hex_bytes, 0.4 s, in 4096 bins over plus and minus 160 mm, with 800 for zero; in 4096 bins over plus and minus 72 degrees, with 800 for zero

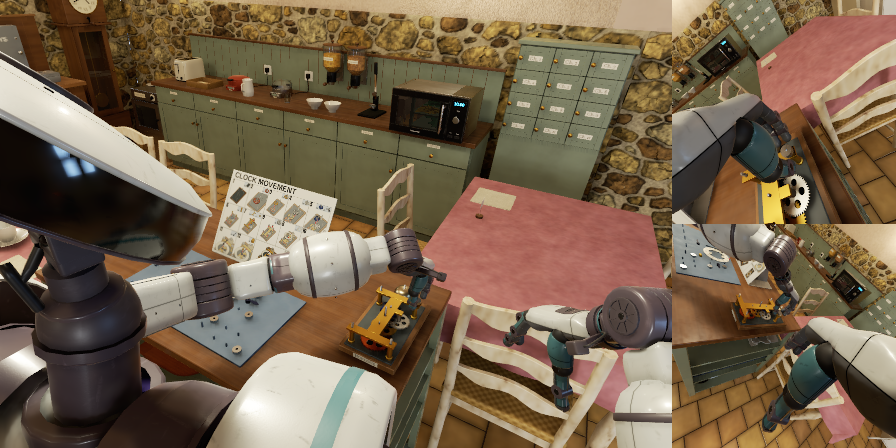R 384 586 511, 0 100 0, -21 1 98, 119, tips 21 -14 152, 30 130 154, 6 130 155. L 248 735 872, 2 100 3, -48 4 -87, 34, tips 22 -30 153, 34 -84 155, 9 -84 154. Base. Camera 837, 2 50 86, 100 -3 0

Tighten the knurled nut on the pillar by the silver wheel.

80080080080080080000080080080080080080080080080080880181E800800800D2E8057897EE7FB83D7F68008437F5800800800
